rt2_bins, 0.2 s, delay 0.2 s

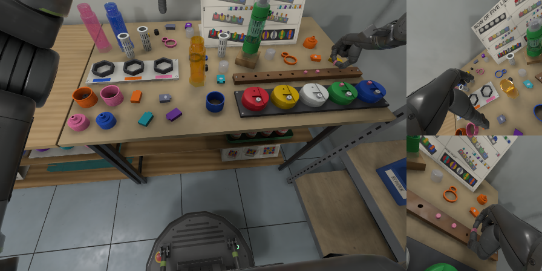R 630 -540 854, 6 -1 -100, 100 0 6, 1, tips 18 34 106, 18 57 108, 7 44 65, -10 41 58, -21 41 53. L 604 26 1078, 0 0 -100, -100 0 0, 96, tips 15 12 123, 21 -106 124, 4 -106 125, -13 -107 122, -28 -104 102. Base. Camera 160 -11 1232, 50 -7 -86, -10 -99 2

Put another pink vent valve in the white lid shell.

0 105 157 128 130 127 130 255 128 128 128 128 128 128 128 128 128 128 128 128 128 128 128 128 128 128 128 128 128 0 128 128 128 128 128 128 128 128 128 128 128 128 128 128 128 128 128 128
